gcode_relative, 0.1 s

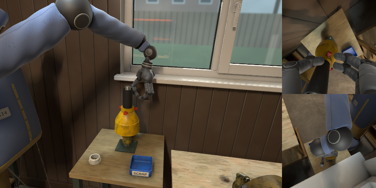R 707 275 1013, -19 -10 -98, 74 -67 -8, 24, tips 0 -24 158, 15 22 160, -15 22 160. Base. Camera 768 -661 1340, -5 95 -31, 100 7 4

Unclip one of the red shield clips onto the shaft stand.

G91 G1 X-2.7 Y-1.3 Z-10.5 A0.0 B0.0 C0.0 S21.4
M100 (thumb) 0.0 1.7 -0.2
M100 (index) 0.0 -2.4 -1.6
M100 (middle) 0.0 -2.4 -1.6
